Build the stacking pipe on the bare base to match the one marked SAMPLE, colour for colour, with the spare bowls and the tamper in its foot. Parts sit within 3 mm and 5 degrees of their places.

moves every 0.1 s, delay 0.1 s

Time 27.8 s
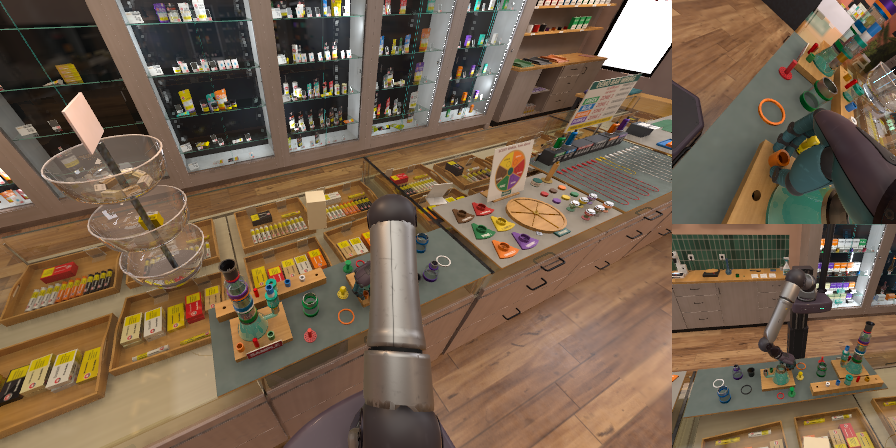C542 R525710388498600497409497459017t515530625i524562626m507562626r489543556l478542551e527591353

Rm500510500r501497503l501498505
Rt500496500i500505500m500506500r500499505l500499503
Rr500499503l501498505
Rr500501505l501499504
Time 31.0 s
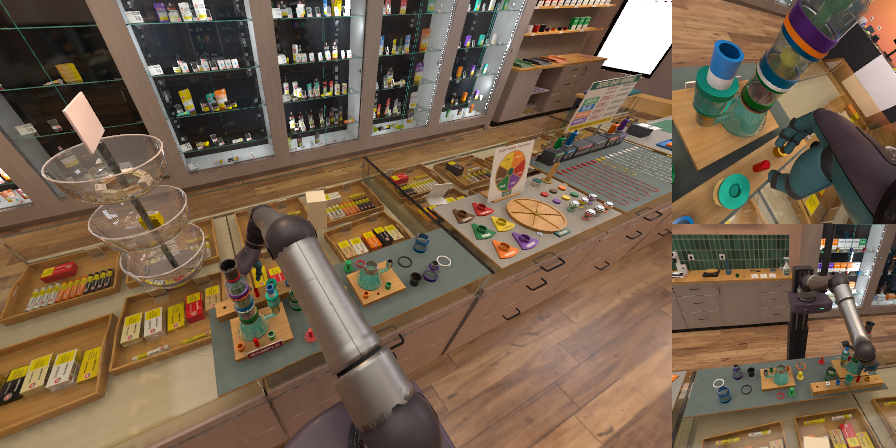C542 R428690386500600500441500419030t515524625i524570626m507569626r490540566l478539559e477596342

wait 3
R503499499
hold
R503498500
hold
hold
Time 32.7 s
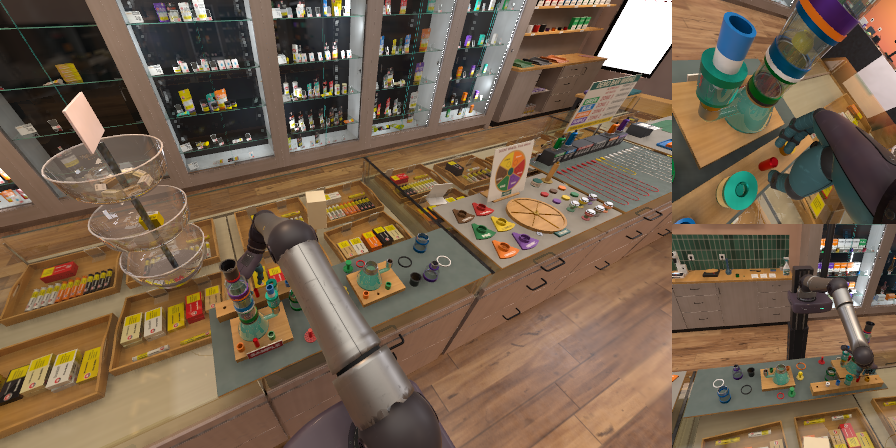C542 R428697386500600500442500418030t515524625i524570626m507569626r490540566l478539559e477601344

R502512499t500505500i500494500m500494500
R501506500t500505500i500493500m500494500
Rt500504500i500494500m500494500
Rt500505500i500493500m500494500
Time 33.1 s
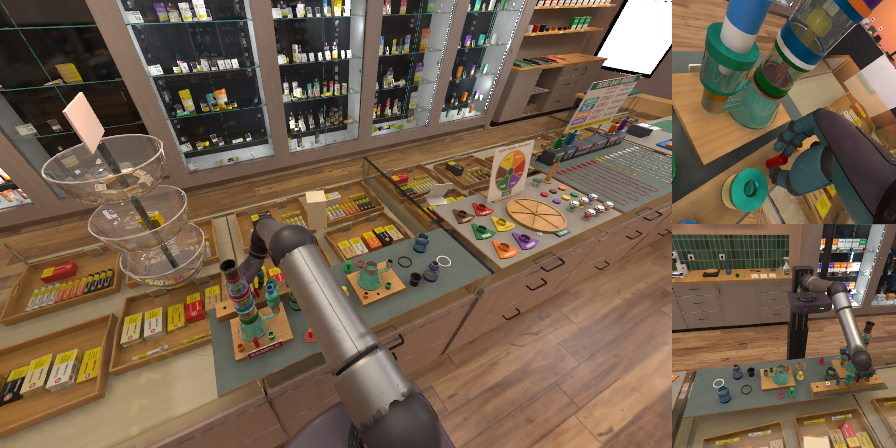C542 R428702386500600499442500418018t515530625i524563626m507562626r490540566l478539559e477605345

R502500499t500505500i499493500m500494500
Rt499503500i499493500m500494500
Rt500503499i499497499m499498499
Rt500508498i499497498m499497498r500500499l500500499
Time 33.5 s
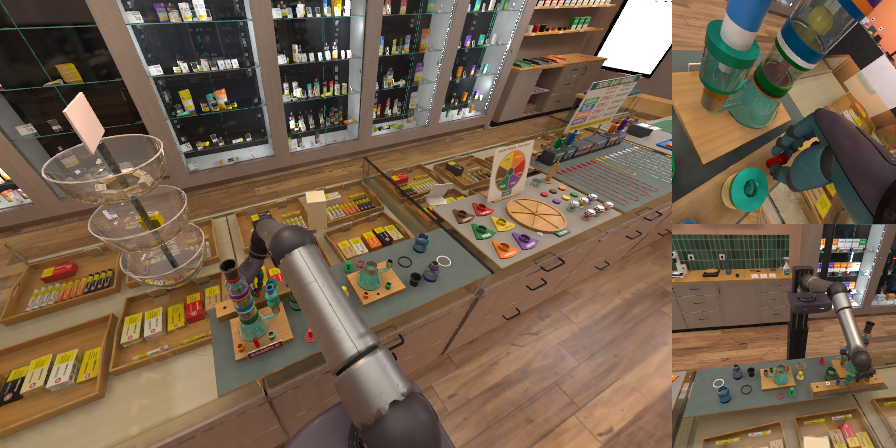C542 R428703386500600500442500418009t515533625i524556627m507556627r490540566l478539559e477605345

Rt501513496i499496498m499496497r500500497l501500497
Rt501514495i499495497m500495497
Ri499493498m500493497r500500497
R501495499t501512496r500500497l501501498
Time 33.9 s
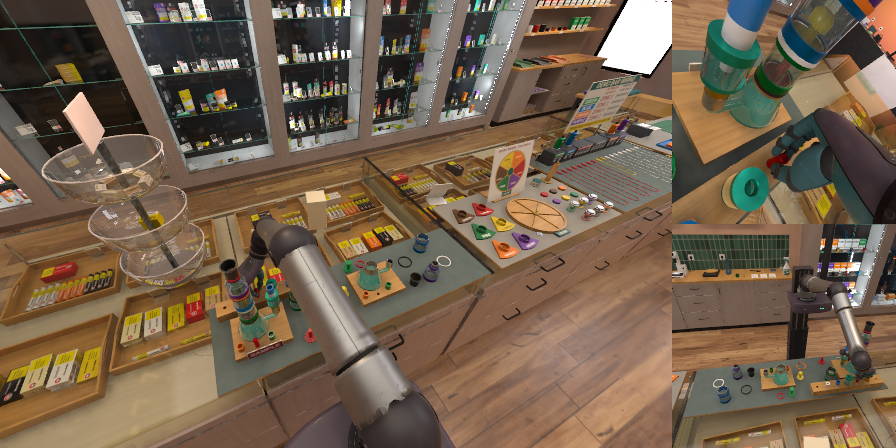C542 R428703386500600500442500418007t515535624i524556626m506557626r490540564l479539557e477605345

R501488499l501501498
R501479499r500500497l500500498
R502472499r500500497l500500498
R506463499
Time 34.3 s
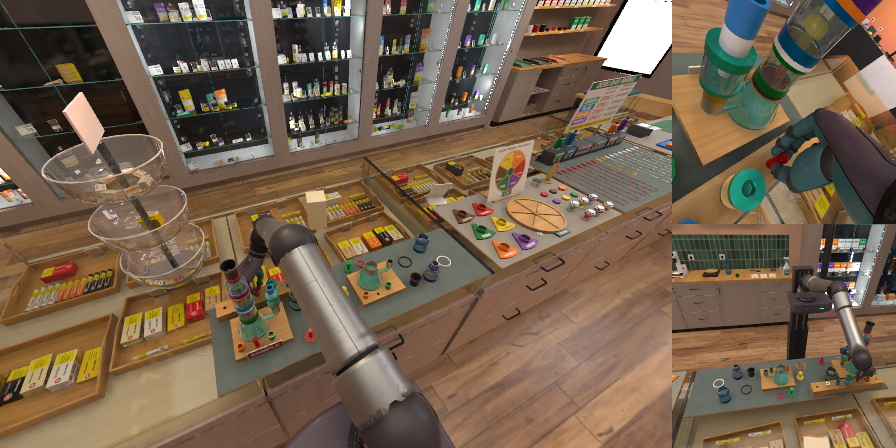C542 R428700386500600499442500418006t515535624i524555626m506556626r490540561l479540555e477603344

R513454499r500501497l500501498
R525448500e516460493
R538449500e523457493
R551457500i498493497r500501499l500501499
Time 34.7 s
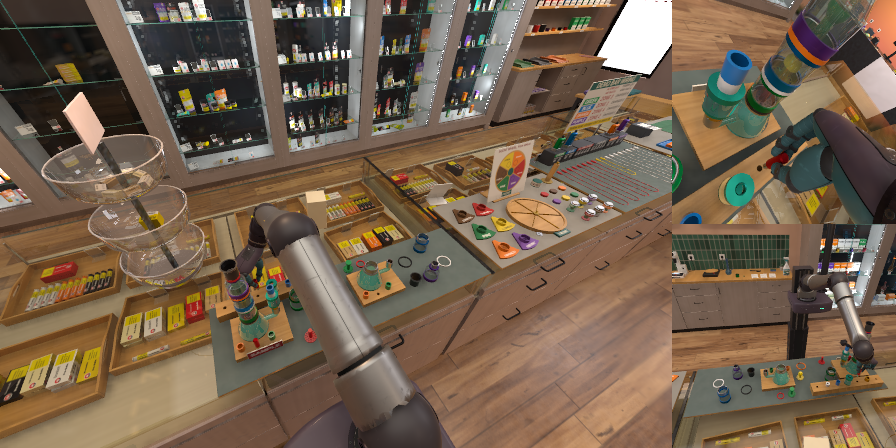C542 R431687386500600500442500418006t515534624i524555626m506556626r490541558l478541552e479592342

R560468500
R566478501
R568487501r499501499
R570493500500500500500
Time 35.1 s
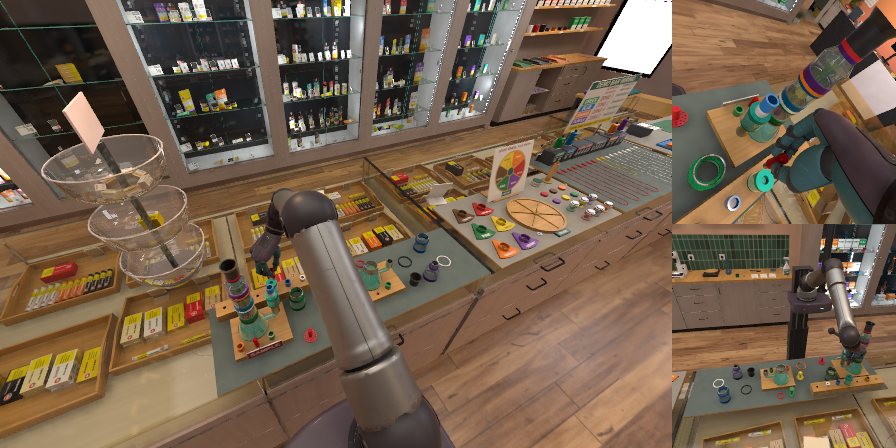C542 R449674386500600500442500418006t515534624i524555626m506556626r490541557l478541552e488579340

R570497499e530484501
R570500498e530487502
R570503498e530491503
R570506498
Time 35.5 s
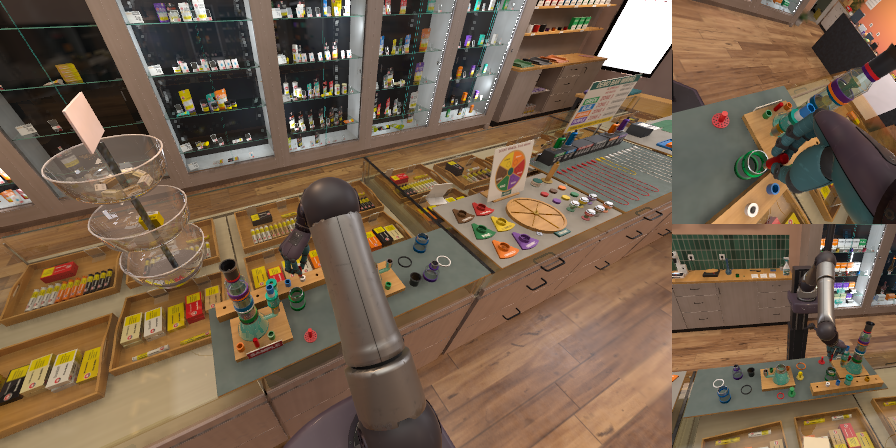C542 R471673387500600500442500419006t515534624i524555626m506556626r490542556l478542551e498572339

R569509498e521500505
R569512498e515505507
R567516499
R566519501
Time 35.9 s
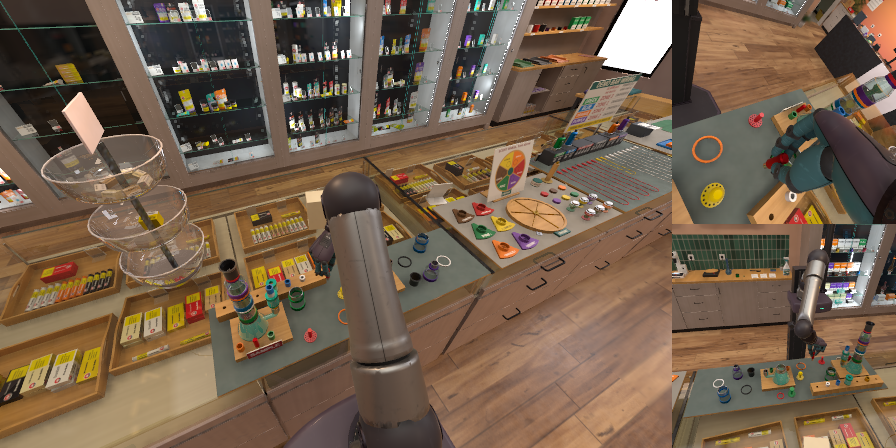C542 R494676386500600500442500419006t515534624i524555626m506556626r490542556l478542551e505571341

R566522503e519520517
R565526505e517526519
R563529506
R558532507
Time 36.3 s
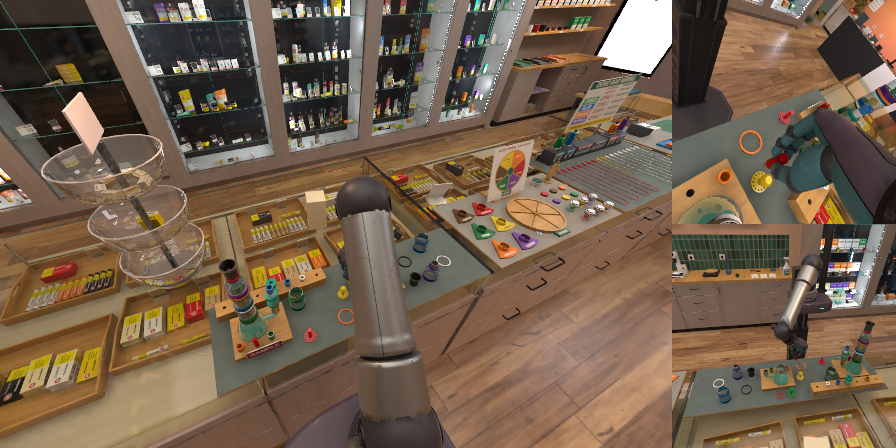C542 R516683387499600500442500419006t515534624i524555626m506556626r490542556l478542551e511577346

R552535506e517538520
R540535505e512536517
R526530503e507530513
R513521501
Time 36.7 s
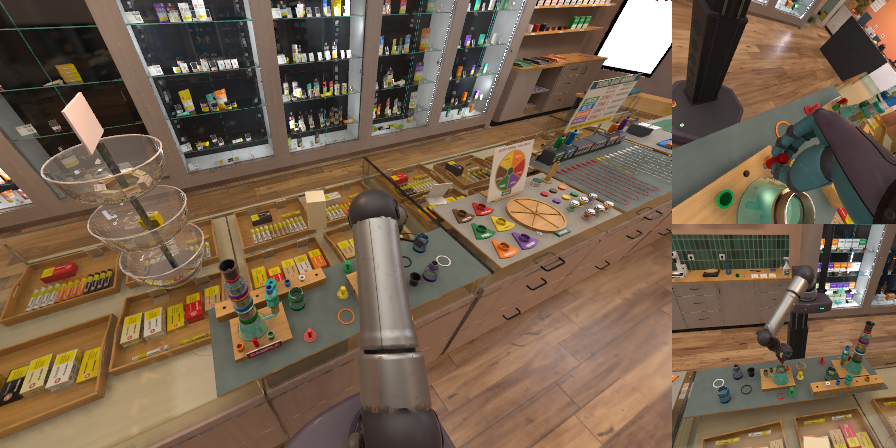C542 R533694390499600500442499419006t515534624i524555626m506556626r490542556l478542551e517589352

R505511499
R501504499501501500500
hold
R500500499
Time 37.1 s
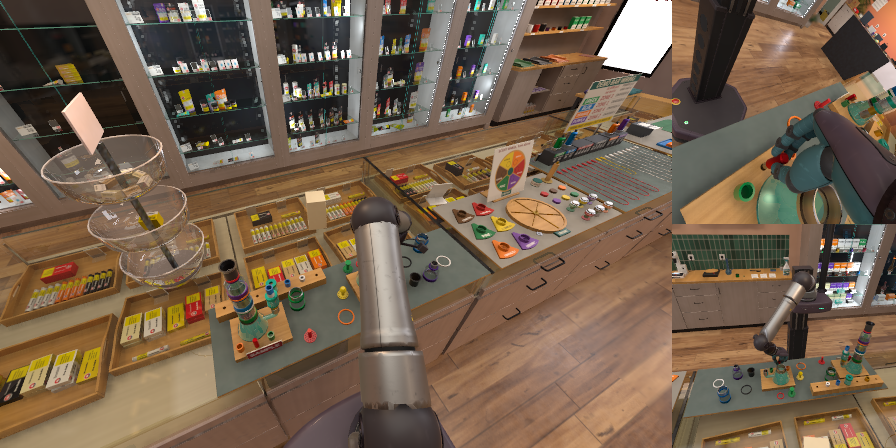C542 R537700390500600500442500419006t515534624i524555626m506556626r490542556l478542551e519594354

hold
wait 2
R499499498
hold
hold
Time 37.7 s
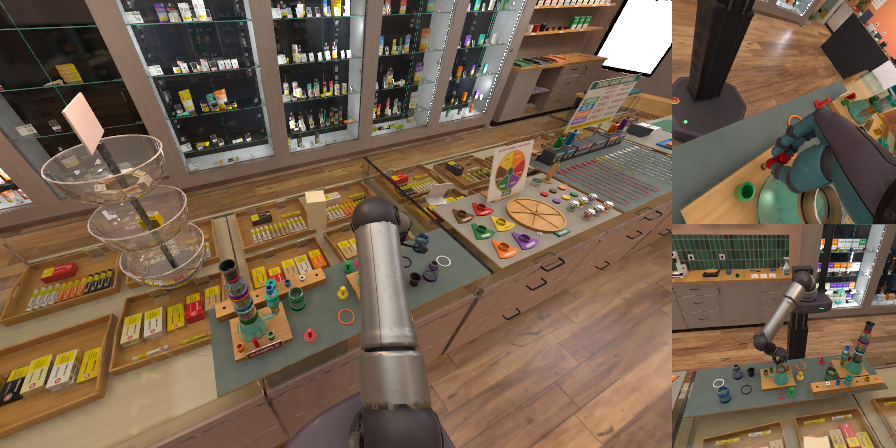C542 R537700390499600500441500419006t515534624i524555626m506556626r490542556l478542551e519594354

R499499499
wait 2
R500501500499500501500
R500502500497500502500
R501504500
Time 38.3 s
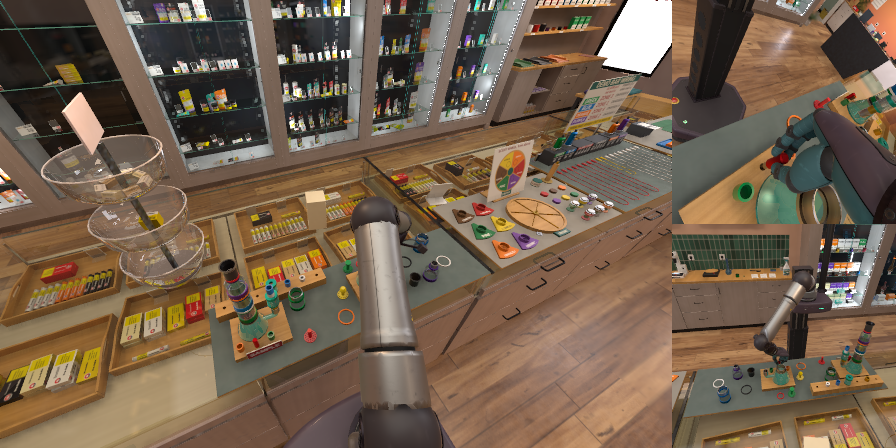C542 R536700391499600500441500419006t515534624i524555626m506556626r490542556l478542551e519594354

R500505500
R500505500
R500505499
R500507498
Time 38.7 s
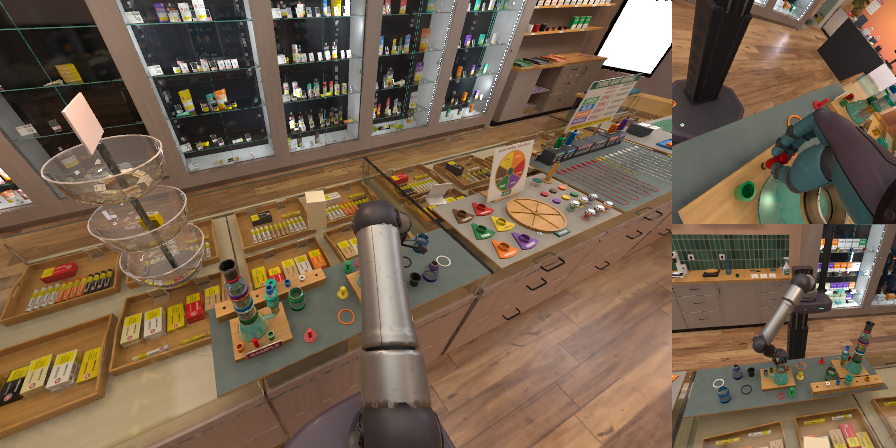C542 R536702391498600498441497419006t515534624i524555626m506556626r490542556l478542551e520597355

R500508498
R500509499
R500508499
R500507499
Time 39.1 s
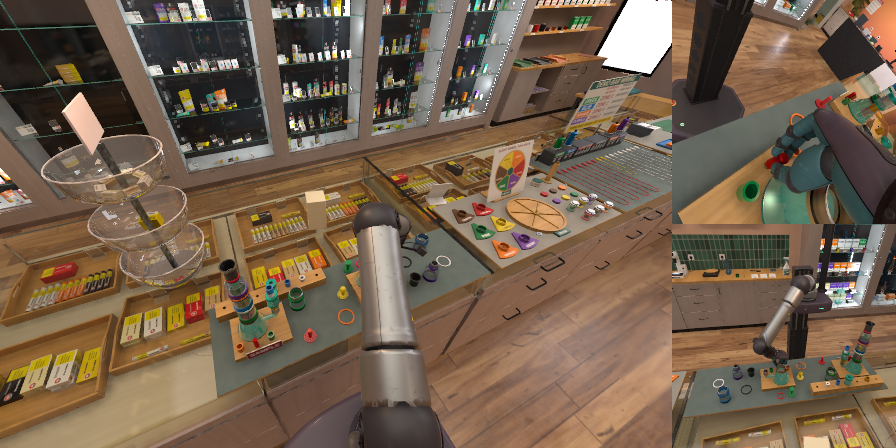C542 R536704391498600498441497419006t515534624i524555626m506556626r490542556l478542551e520599356

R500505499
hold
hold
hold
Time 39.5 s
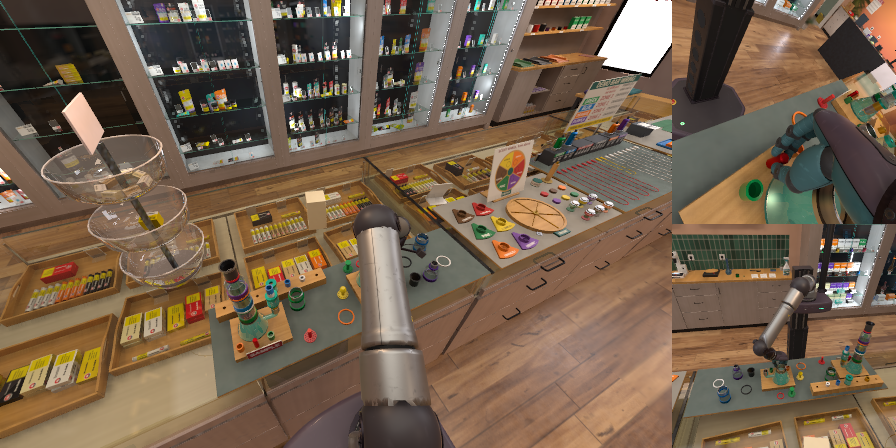C542 R536706391498600498441497419006t515534624i524555626m506556626r490542556l478542551e520600356

Rt501506499i499496499m500496499
Rt500501500i500500501m500499500
Rt500498500i500502500m500502500
Rt500496500i500505500m500504500
Rt500491499i501512499m500512499r500499502l500500502
Rt500491500i501513499m500512499r501497503l500498504
Rt500497500i499508499m500507499r500499506l500499503
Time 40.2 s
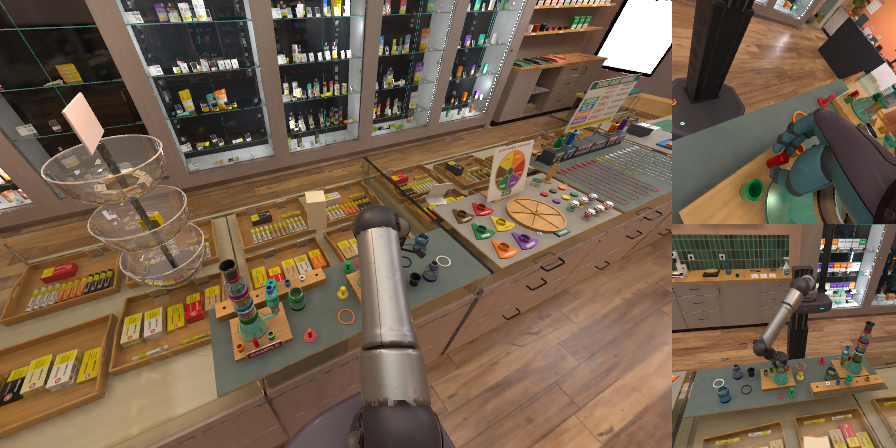C542 R536707391498600498441497419020t515528624i525563626m507564626r490541557l478541552e520600356

Ri499502500m500501500l501498505
R500496499i499499500r500499503l501499504
R500491499r500500502l501499504
R500483498r500500502
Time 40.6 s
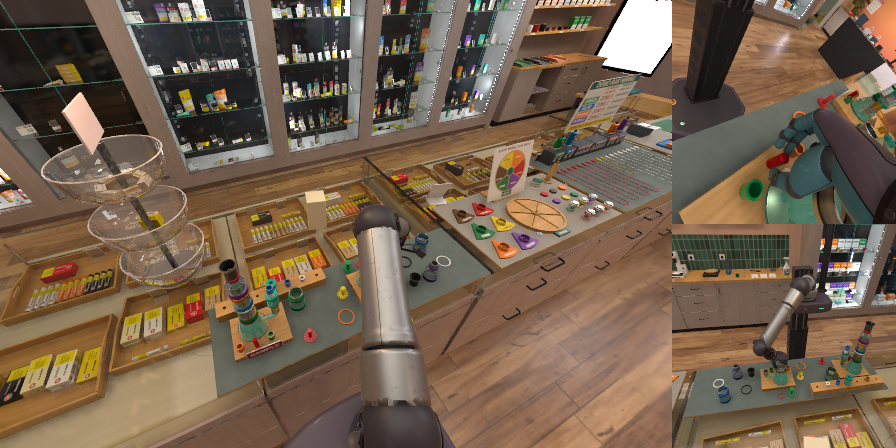C542 R536706391498600498441497419026t515527624i524568625m506567625r490540563l478539558e520600356

R500475498r500500502
R500472499r500500502
R500473499
R500480499
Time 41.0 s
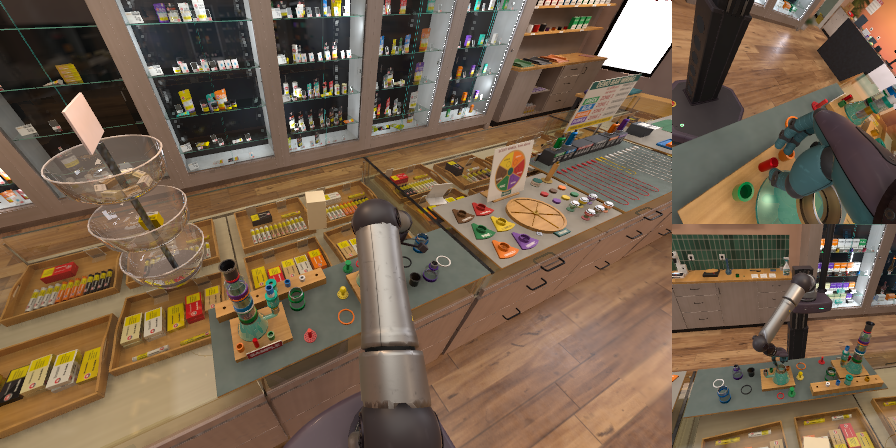C542 R536699391498600498441497419026t515527624i524567625m506567625r490540565l479539559e519595355

R500488499
hold
hold
hold
